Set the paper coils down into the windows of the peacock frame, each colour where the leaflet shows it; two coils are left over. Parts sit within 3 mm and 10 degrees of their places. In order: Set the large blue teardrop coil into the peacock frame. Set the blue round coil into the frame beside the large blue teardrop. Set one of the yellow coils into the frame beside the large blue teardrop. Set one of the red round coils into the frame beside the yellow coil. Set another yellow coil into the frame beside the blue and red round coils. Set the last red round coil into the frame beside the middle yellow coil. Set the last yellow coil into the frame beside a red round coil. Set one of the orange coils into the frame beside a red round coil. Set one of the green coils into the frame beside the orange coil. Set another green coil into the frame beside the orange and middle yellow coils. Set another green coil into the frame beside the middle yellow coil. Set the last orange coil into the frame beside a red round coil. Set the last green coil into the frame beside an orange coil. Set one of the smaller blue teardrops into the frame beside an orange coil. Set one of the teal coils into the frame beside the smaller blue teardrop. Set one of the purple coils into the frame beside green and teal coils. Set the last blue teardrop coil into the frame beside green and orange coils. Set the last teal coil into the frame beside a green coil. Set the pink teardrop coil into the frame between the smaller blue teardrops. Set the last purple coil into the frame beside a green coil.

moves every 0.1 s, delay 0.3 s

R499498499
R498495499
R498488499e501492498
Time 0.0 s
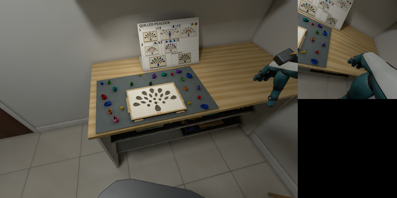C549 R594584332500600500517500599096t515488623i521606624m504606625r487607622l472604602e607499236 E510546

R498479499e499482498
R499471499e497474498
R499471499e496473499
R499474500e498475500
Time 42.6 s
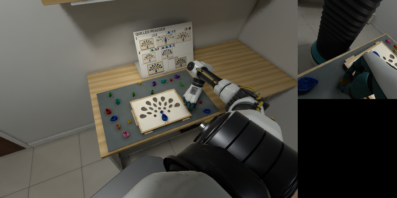C552 R565668363514599490437500422005t515531625i516559626m507544573r491541565l479539559e580594315 E460552

R493477498500501500500
R484478498500503500500
R469483496500507500500
R456490494500510500500
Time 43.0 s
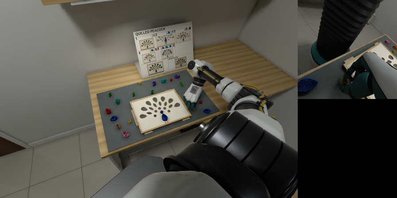C552 R565664362514598490437501422005t515532625i516558626m507544569r490541562l479540556e583589316 E460552

R445494494500512500500
R443496494500512501500
R449498495500511501500
R459500495500509501500
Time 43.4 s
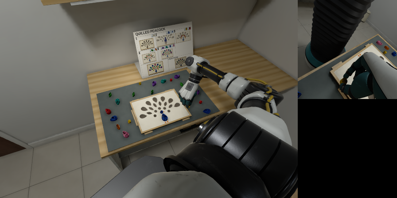C552 R552659361513598488430501429005t515532625i516558626m507544569r490541561l479540555e584589315 E460552

R473505497500506500500
R483509497500504500500
R492512498
R497511499
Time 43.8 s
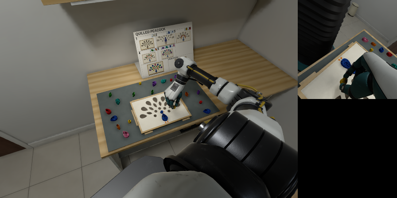C552 R533659359511599487421500439005t515532625i516558626m507544569r490541561l479540555e579596314 E460552

R499506499
hold
hold
R500499499
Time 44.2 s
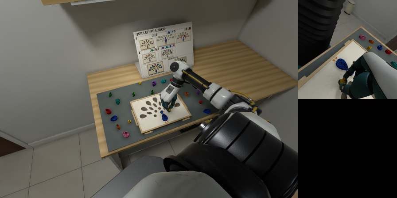C552 R530664359510598486419500441005t515532625i516558626m507544569r490541561l479540555e576601313 E460552

R499500498
R499501498
R499502498
R499502499
R499503499
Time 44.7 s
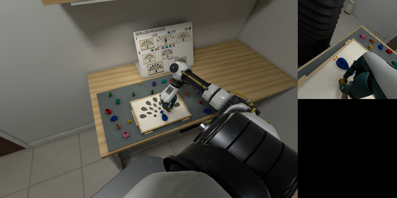C552 R530665359510598486419500441005t515532625i516558626m507544569r490541561l479540555e576601313 E460552

R499503499
R499503499
hold
hold
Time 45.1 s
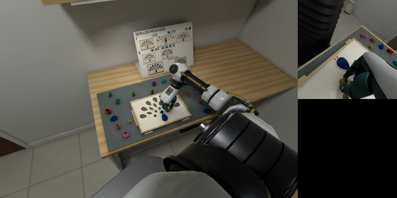C552 R530666359510598486419500441005t515532625i516558626m507544569r490541561l479540555e575602312 E460552

R500499499
hold
hold
hold
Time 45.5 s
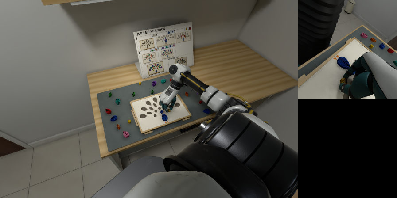C552 R530667359511599486419500441005t516532625i516558626m507544569r490541561l479540555e575602312 E460552

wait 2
Rt500504499i500497499r500500499
Rt500501500i500499500r500500499
Rt500498500i500502500r500500501
Rt500496500i500504500r500500501
Rt500493500i499508500m500500501l500500501
Ri499507499m500500502r500500502l500500502
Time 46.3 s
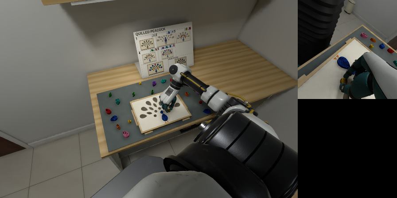C552 R530667359510599486419500441005t515532625i516559626m507544569r490541561l479540555e575602312 E460552

Rt500495499i499506499l501499502
Rm500500502r500500502l501499502
R499496499i500499500m499500502r500500502l500500502
R499489499t500501500
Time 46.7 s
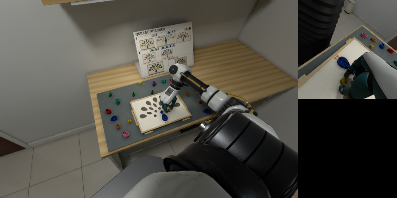C552 R530667359510598486419500441013t515526625i515566626m507544570r490541563l478539557e575602312 E460552

R500483502500502500500t500500501i500501500m500499503r500499502
R502482510501507501500t500505500i500497499m500499501r500499500l501500500
R504484521501515501500t499500500i500499500m500500502r500499501l501500501
R506488536502526501500t500503499i500496499m500500499r500500499l501500499
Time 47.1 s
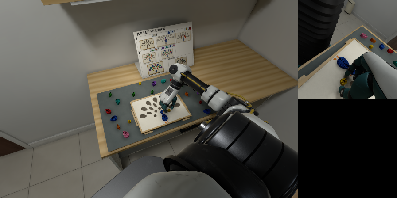C552 R530665359510598486419500441015t515525624i515566625m506544572r490541565l478539559e577600313 E460552

R508491549504535501500t500501500i500500501m500500501r500500501l500500501
R510492559505542501500t500503500i500499500m500501500r500500499l499500500
R511494564506547501500t500503500i500498500m500500498r500500498l500500499
R511495567507549500500t500501500i500498500m500501500r500500501l501500500
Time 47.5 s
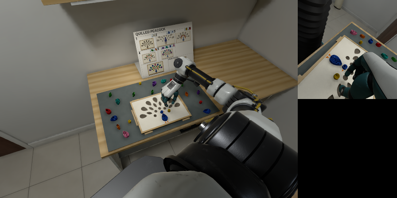C552 R532659369506599486407500463012t515527624i515564625m506543574r490540565l479539559e579594317 E460552

R511497566507548499500t500499500i500501500m500500501r500500501l501500501
R510498565506547498500l500500501
R509501559505544497500
R507506551505538497500
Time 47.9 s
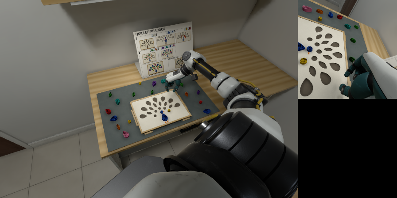C552 R536658395498600492403500525009t515530624i515564625m506544573r490540565l479539559e577592319 E460552

R504511539504529497500
R502515524503518498500
R500515513502510498500
R500509504
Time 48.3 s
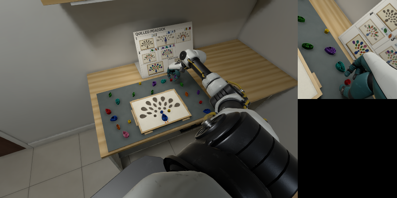C552 R540659417498600498431500572011t515528624i516565625m506544574r490540566l479539560e564598323 E460552

R499502500501502499500
R500498498
hold
hold
